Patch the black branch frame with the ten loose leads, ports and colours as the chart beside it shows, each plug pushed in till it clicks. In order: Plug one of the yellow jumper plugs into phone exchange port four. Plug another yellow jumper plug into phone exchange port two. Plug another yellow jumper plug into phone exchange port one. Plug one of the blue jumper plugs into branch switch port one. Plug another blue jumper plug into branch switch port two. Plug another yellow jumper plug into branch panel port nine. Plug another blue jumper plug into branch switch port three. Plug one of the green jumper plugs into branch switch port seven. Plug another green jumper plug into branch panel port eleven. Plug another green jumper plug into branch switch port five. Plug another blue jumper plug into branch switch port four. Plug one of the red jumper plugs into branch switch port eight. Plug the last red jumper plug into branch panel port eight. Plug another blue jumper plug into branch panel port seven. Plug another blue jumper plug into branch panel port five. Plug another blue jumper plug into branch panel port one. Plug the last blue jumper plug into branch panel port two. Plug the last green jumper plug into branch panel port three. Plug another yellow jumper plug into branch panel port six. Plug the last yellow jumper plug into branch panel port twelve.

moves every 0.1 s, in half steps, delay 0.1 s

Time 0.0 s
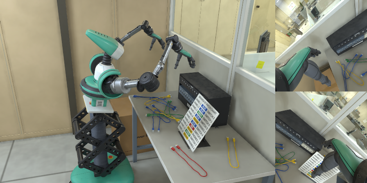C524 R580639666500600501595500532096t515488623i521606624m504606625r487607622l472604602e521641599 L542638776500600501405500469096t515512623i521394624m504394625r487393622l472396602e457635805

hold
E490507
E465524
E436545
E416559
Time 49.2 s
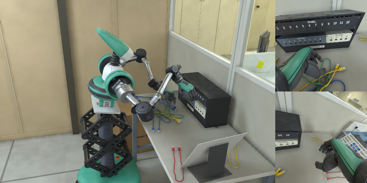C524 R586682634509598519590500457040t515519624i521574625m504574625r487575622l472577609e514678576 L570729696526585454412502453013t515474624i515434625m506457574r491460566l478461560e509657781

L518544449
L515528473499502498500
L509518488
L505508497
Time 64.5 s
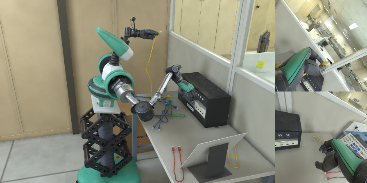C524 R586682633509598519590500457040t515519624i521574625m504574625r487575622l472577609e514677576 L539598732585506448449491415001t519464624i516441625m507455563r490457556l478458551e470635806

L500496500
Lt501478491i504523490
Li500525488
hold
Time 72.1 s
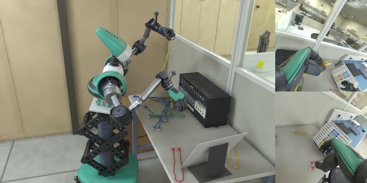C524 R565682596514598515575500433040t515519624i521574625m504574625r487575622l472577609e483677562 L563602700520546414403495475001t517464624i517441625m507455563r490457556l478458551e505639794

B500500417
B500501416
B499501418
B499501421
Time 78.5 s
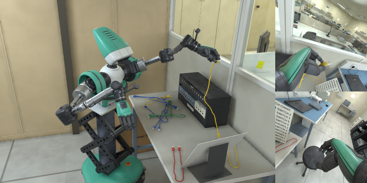C524 R496682546520598505526500403040t515519624i521574625m504574625r487575622l472577609e405677564 L617616614535550421410495457001t516464624i517441625m507455563r490457556l478458551e555634711

L421594524511490505500e512518545
L423600523511490505500
L428608519509490506500
L429610518508490504500
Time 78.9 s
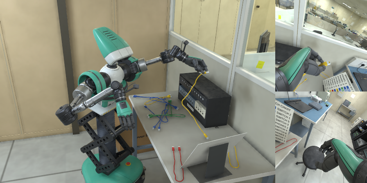C524 R496682546520598505526500403040t515519624i521574625m504574625r487575622l472577609e405677564 L602636619540555427414496450001t516464624i517441625m507455563r490457556l478458551e558639720

L432614518509492506500
L432614518509492506500
L437614515509492506500
L443612509509492506500
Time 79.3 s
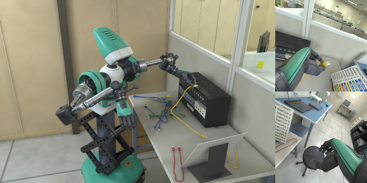C524 R496682546520598505526500403040t515519624i521574625m504574625r487575622l472577609e405677564 L588659623543560432417496444001t516464624i517441625m507455563r490457556l478458551e561645723

L455614492511496505500
L469614478510498503500
L486616459510502503500
L501614446511504505500
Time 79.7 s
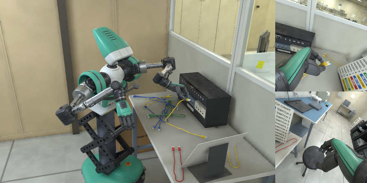C524 R496682546520598505526500403040t515519624i521574625m504574625r487575622l472577609e405677564 L580683621544565437419498441001t516464624i517441625m507455563r490457556l478458551e562653718

L508614438512506504500
L508612435511508502500
L508612435510508503500
L511612436510508503500
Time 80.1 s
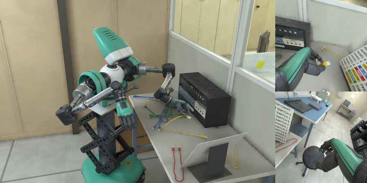C524 R496682546520598505526500403040t515519624i521574625m504574625r487575622l472577609e405677564 L581707608540570441417501445001t516464624i517441625m507455563r490457556l478458551e560662705

L512606438510506503500t504477491
L515598441508506501500
L518586446506506501500
L523576452506504501500
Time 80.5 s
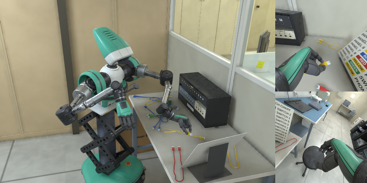C524 R496682546520598505526500403040t515519624i521574625m504574625r487575622l472577609e405677564 L584729596536575444414503448001t517464624i517441625m507455563r490457556l478458551e555671692

L523558459
L520546466503502500500
L517532476
L511518485500502500500
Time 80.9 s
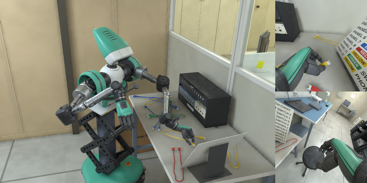C524 R496682546520598505526500403040t515519624i521574625m504574625r487575622l472577609e405677564 L588741588535577446413504450001t517464624i517441625m507455563r490457556l478458551e548679682

L505508494
hold
hold
hold
L503506500
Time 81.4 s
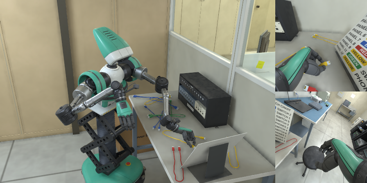C524 R496682546520598505526500403040t515519624i521574625m504574625r487575622l472577609e405677564 L589743586534576445413503451001t517464624i517441625m507455563r490457556l478458551e546680680

L502516499
L500528500
L500532500
L500530500
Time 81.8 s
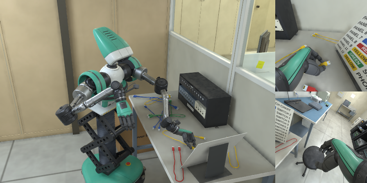C524 R496682546520598505526500403040t515519624i521574625m504574625r487575622l472577609e405677564 L589747586534576445413503451001t517464624i517441625m507455563r490457556l478458551e545682679

L500522500
hold
hold
L500500500
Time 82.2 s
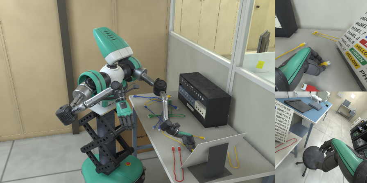C524 R496682546520598505526500403040t515519624i521574625m504574625r487575622l472577609e405677564 L589751586534576445413503451001t517464624i517441625m507455563r490457556l478458551e543685678

L500500500
hold
Lt502483494i502518493
Lt501494498i500506498
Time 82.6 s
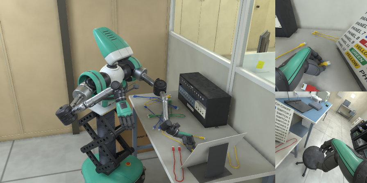C524 R496682546520598505526500403040t515519624i521574625m504574625r487575622l472577609e405677564 L589751586534576445413503451001t517464624i517441625m507455563r490457556l478458551e543685678

Lt500501500i500499500
Lt500501500i500499500
Lt500502500i500499500
Lt500502500i500498500
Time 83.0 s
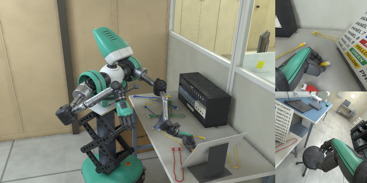C524 R496682546520598505526500403040t515519624i521574625m504574625r487575622l472577609e405677564 L589751586534576445413503451004t517466625i517439626m507455563r490457556l478458551e543685678

Lt500506500i500495500m500501502r500501501l500501501
Lt499507500i499493500m500501505r500500503l500500503
Li498496500m500502507r500501504l500502505
Lm500501507r500501503l500501503
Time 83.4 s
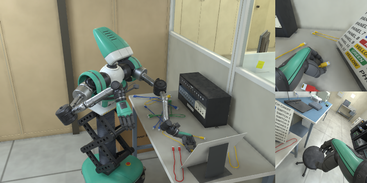C524 R496682546520598505526500403040t515519624i521574625m504574625r487575622l472577609e405677564 L589751586534576445413503451013t516472625i517433626m507456566r490457558l478459553e543685678

Lm500500506r500503504l501502504
Lt499500500r500502504
L498496504l501501503
L490478517r500500502
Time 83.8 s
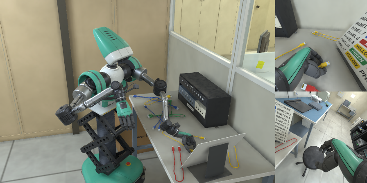C524 R496682546520598505526500403040t515519624i521574625m504574625r487575622l472577609e405677564 L589751586534576445413503451014t515474625i515433626m507457573r490460563l479461558e543685678

L482458530m500500501r500500502l500500501
L477446536r500500502l500500501
L477448536
L485466523
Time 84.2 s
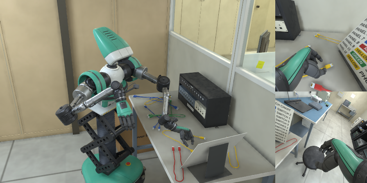C524 R496682546520598505526500403040t515519624i521574625m504574625r487575622l472577609e405677564 L585743592534576445413503451014t515474625i515433626m507457574r490460566l479461559e549680684

hold
hold
hold
hold
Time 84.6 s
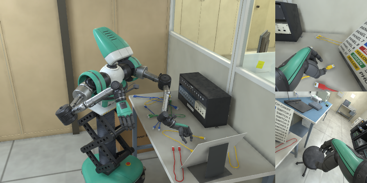C524 R496682546520598505526500403040t515519624i521574625m504574625r487575622l472577609e405677564 L584740594534576445413503451014t515474625i515433626m507457574r490460566l479461560e552678687

hold
Rt500499501i500502501m500499500
Rt500493502i499510502m500491497r500494498l501499500
Rt499482501i496520501m500478480r501480487l503485496
Rt500474499i495524499m501472461r502465464l506466481
Rt500476497i495521496m502480456r502472455l506466463
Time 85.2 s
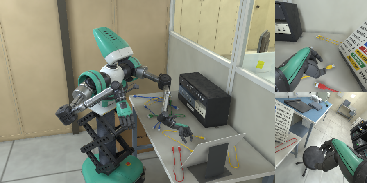C524 R496682546520598505526500403047t515512626i520585627m504563619r488567618l473573609e405677564 L584740594534576445413503451014t515474625i515433626m507457574r490460566l479461560e552678687

Rr502487464l505480458
Rm501498490r501498483l501495471
Rm500500496l500500486
Rr500501495
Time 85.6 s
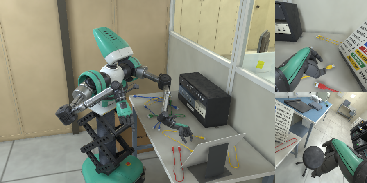C524 R496682546520598505526500403069t515488623i515602625m506543576r490539571l479538564e405677564 L584740594534576445413503451014t515474625i515433626m507457574r490460566l479461560e552678687

L500498503
Rr500500498 L497492507
Rr500500499 L496482515503500500500
L494466533504502502500
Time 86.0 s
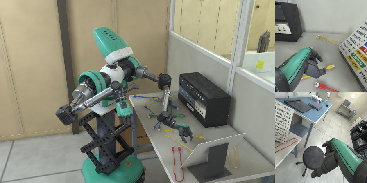C524 R496682546520598505526500403070t515488623i515601625m506543574r490540567l479539560e405677564 L584739594534576445413503451014t515474625i515433626m507457574r490460566l479461560e552677688

L496452554507506503500
L504440578510510503500
L509432596513512505500
L517428611515514507500
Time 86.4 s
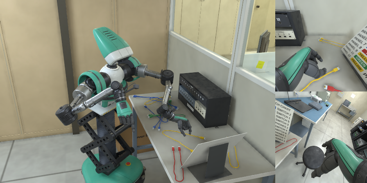C524 R496682546520598506526500403070t515488623i515601625m506543574r490540567l479539560e405677564 L583731605531579448411504454014t515474625i515433626m507457574r490460566l479461560e558671698

L520426618517516507500
L521426620520516508500
L521426620520516508500
L521426620520516508500
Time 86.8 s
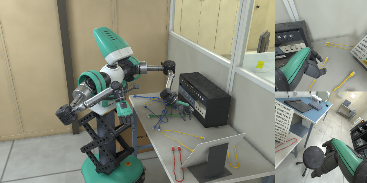C524 R496682546520598506526500403070t515488623i515601625m506543574r490540567l479539560e405677564 L586716628522586454407505464014t515474625i515433626m507457574r490460566l479461560e563660724

L521426620517516507500
L521426620517518507500e459478622
L521426620520518508500
L521424620520516508500
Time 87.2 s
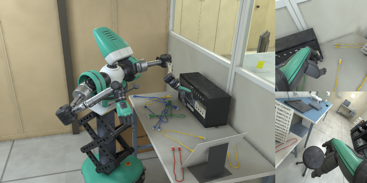C524 R496682546520598506526500403070t515488623i515601625m506543574r490540567l479539560e405677564 L590701653513592463403504476014t515474625i515433626m507457574r490460566l479461560e557655750

L520428615519516509500
L518436605517514507500
L515446587513512505500
L512462562510508503500
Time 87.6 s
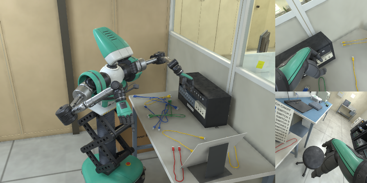C524 R496682546520598505526500403070t515488623i515601625m506543574r490540567l479539560e405677564 L594687677505597475401501487014t515474625i515433626m507457574r490460566l479461560e547656768

L508476539507506503500
hold
L501496504
hold
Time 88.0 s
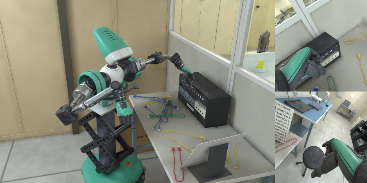C524 R496682546520598505526500403070t515488623i515601625m506543574r490540567l479539560e405677564 L596681686502598479400500492014t515474625i515433626m507457574r490460566l479461560e543657773

hold
hold
B500500505
B500500516
B500500529
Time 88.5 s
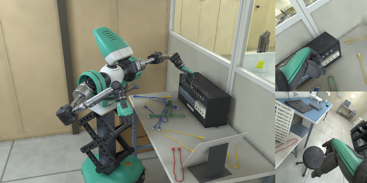C524 R497682547520598506527500404070t515488623i515602625m506543574r490540567l479539560e406677564 L596681688502598479400500491014t515474625i515433626m507457574r490460566l479461560e543657773

B499500541
B499500552
B499499562
B500499570
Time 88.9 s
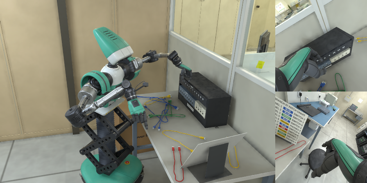C524 R514682555519598508539500408070t515488623i515602625m506543574r490540567l479539560e419677560 L594681707505598480402500478014t515474625i515433626m507457574r490460566l479461560e532657784

B499499576
B499500579
B499500581
B499500580
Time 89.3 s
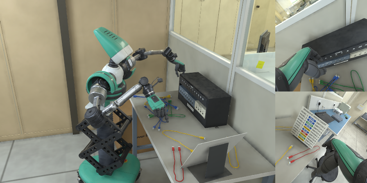C524 R541682573517598512558500418070t515488623i515602625m506543574r490540567l479539560e446677558 L586681739509598481410500457014t515474625i515433626m507457574r490460566l479461560e509657800

B499499577
B499499571
B500499563
B500500554
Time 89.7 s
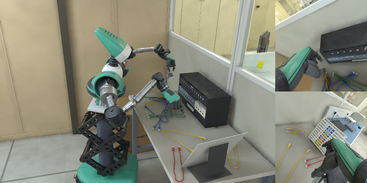C524 R563682596514598515574500433070t515488623i515602625m506543574r490540567l479539560e474677561 L571681768513598483421500439014t515474625i515433626m507457574r490460566l479461560e483657811

B500500544
B499500532
B499500519
hold
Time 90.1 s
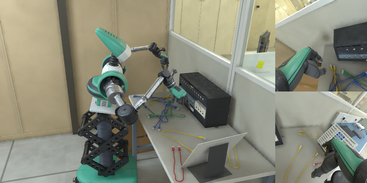C524 R572682610512598517581500442070t515488623i515602625m506543574r490540567l479539560e490677566 L561681782514598485428500430014t515474625i515433626m507457574r490460566l479461560e466657815

hold
hold
hold
hold
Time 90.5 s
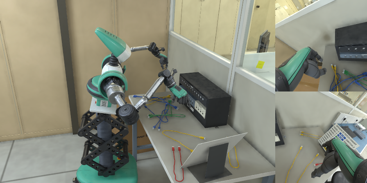C524 R573682611512598517582500442070t515488623i515602625m506543574r490540567l479539560e492677566 L560681782515598485429500430014t515474625i515433626m507457574r490460566l479461560e464657815

hold
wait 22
R500500500t500502501i500499500
R504508502502506498500t500512502i500494501
R508518507502514496500t500517501i500489500
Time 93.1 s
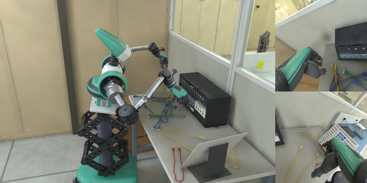C524 R573682611512598517581500442070t515488623i515601625m506543574r490540567l479539560e492677566 L560681782515598485429500430014t515474625i515433626m507457574r490460566l479461560e464657815

R515532513505524492500
R523546520507536489500t500510499i500496498
R530560524509546487500t500510500i500494499e528524520
R534568529511552485500t500514500i500489500e534514523
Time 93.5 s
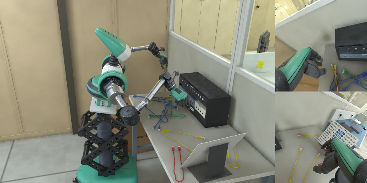C524 R576688613519596518571499429046t515505624i515590625m506543574r490540567l479539560e494681568 L560681782515598485429500430014t515474625i515433626m507457574r490460566l479461560e464657815

R534572529509554483500t500513500i500487500e540510525
R534574531508556481500t500510500i500488500e547512534
R536574531506556480500t500508500i500488500e555512542
R536572531504556480500t501500500i500497500l500500499e558508551
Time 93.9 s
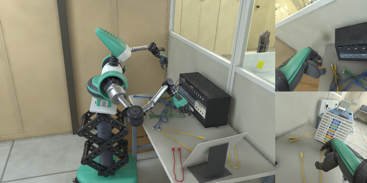C524 R584703619536592513539498408025t515520624i515576625m506543574r490540567l479539560e503684574 L560681782514598485429500430014t515474625i515433626m507457574r490460566l479461560e464657815

R536574533502556480500t501513497i501485497m500500498r500501498l500501498e562508557
R536574533500556480500t500501500i500497500m500500501r500500499l500501500e565506567
R538576533499554482500t499502501i499498501m500500501e566500577
R538572531497554482500t501507499i501493499m501500500l500499500e565490585
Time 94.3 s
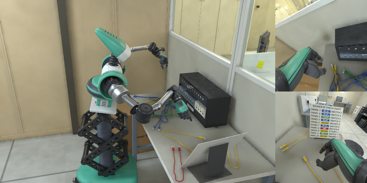C524 R592718625551586497499497400010t516529623i516564624m506543573r490540565l479540559e515686586 L560681782514598485429500430014t515474625i515433626m507457574r490460566l479461560e464657815

R538568525495548482500t500499500i499500500m500501500l500499500e557490587
R537564519495540486500t500498500e546496584
R533556509497528490500t499495501i499505501m500500501e531500569
R528544502498518494500e520498550
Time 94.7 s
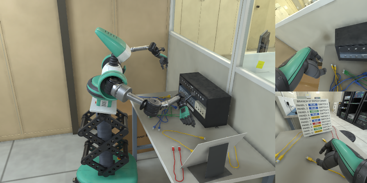C524 R600733630556579475465496407011t515528624i515565625m506544574r490540566l478539559e527684604 L560681782514598485429500430014t515474625i515433626m507457574r490460566l479461560e464657815

R518530495e512496529
R512518495502502498500i500501500e505496512
Re502496504
R500504498
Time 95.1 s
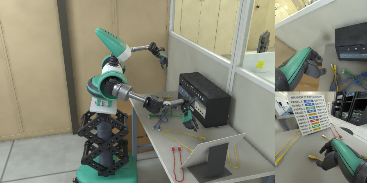C524 R605740629556577470457496410014t515526624i515567625m506544574r490540566l478539559e530684611 L560681782515598485429500430014t515474625i515433626m507457574r490460566l479461560e464657815

hold
hold
R500498500
hold
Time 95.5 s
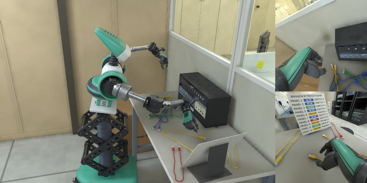C524 R605740629556577470457497410014t515526624i515567625m506543574r490540566l478539559e530684611 L560681782514598485429500430014t515474625i515433626m507457574r490460566l479461560e464657815

R502500498
R509506493500502500500
R515516485e509494513
R524522478498504500500e510490521
R526526478498504500500e510492527
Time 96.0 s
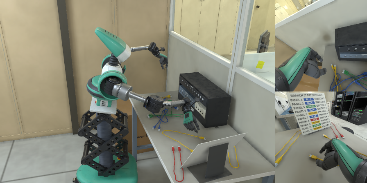C524 R606742628556577470456497410014t515526624i515567625m506543574r490540566l478539559e531683613 L560681782515598485429500430014t515474625i515433626m507457574r490460566l479461560e464657815

R523526484e508500529
R517524491500502500500
R508518497
R504510500
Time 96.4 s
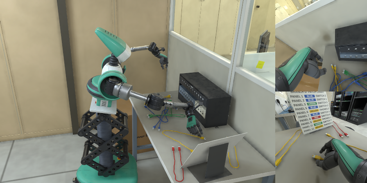C524 R611747624555577468454496411014t515526624i515567625m506543574r490540566l478539559e532683618 L560681782515598485429500430014t515474625i515433626m507457574r490460566l479461560e464657815

hold
R500500500
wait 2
R500500498
R500502498
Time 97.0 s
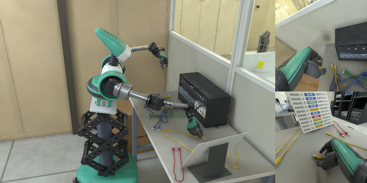C524 R612749624555577468454496411014t515526624i515567625m506543574r490540566l478539559e532684619 L560681782515598485429500430014t515474625i515433626m507457574r490460566l479461560e464657815

R500506496
R500506496
R500506496
R500506498
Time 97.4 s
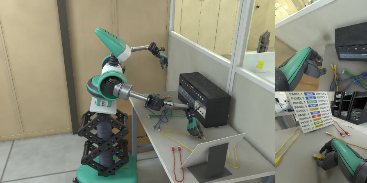C524 R612750623555577468454496411014t515526624i515567625m506543574r490540566l478539559e532684620 L560681782514598485429500430014t515474625i515433626m507457574r490460566l479461560e464657815

R500506498
R500506496
R500506496
R500500500
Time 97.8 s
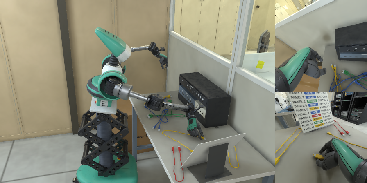C524 R612751623555577468454496411014t515526624i515567625m506543574r490540566l478539559e532685620 L560681782515598485429500430014t515474625i515433626m507457574r490460566l479461560e464657815

hold
hold
hold
hold
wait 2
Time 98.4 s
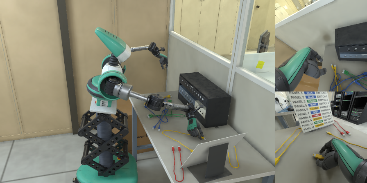C524 R612751623555577468454496411014t515526624i515567625m506543574r490540566l478539559e532685620 L560681782515598485429500430014t515474625i515433626m507457574r490460566l479461560e464657815

R500502500
R500504498
R500506496
R500500500t499500501
Rt498500501
hold
Rt498499500
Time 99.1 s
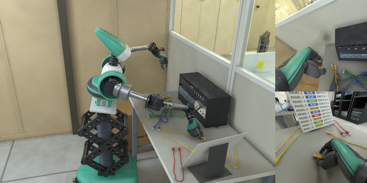C524 R612751623555577468454496411013t516527625i515567625m506543574r490540566l478539559e532685620 L560681782515598485429500430014t515474625i515433626m507457574r490460566l479461560e464657815

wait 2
R500500500t499504500i500497500
R498500500502498500500t499506500i500496500
Ri500495500
R500498498500500500500t499506499i500495500
